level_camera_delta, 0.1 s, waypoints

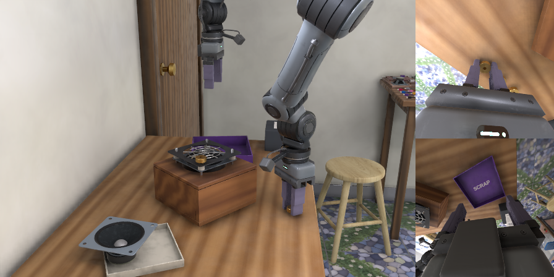R 13 264 1312, 0 100 0, 26 0 97, 94. L 196 491 907, 0 100 0, -41 0 91, 25. Base. Camera 508, -1 33 94, 100 2 0

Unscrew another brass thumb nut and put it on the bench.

R500499500 L500501501500500500510 B500500500
